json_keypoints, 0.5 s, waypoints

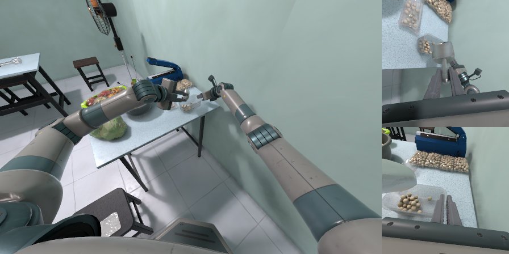R 917 87 63, 57 56 -60, 70 -71 0, 7. L 713 147 190, 74 -39 -54, 50 -21 84, 21. Camera 134 15 603, 66 11 -74, 17 -99 0
{"right": {"points": [848.9, 19.4, 135.2, 907.1, 96.7, 63.0, 926.4, 77.1, 62.9]}, "left": {"points": [624.1, 194.6, 255.7, 723.2, 142.8, 207.6, 702.6, 151.7, 173.1]}}

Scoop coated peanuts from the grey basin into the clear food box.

{"right": {"points": [848.8, 19.6, 135.1, 907.2, 96.7, 62.7, 926.5, 77.2, 62.7]}, "left": {"points": [593.1, 161.4, 239.5, 688.8, 155.4, 166.6, 678.1, 167.7, 154.4]}}
